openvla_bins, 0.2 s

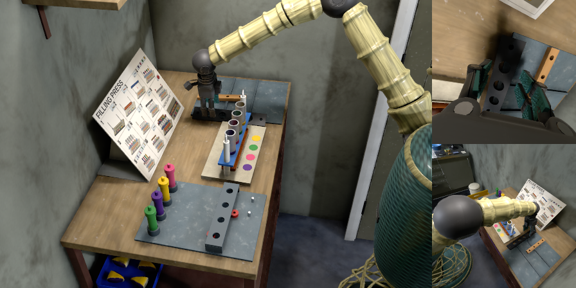R -21 -145 1797, 8 59 80, 20 -80 57, 59. Camera 1140, -3 -75 -66

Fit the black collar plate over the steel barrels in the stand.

131 137 140 128 128 128 134
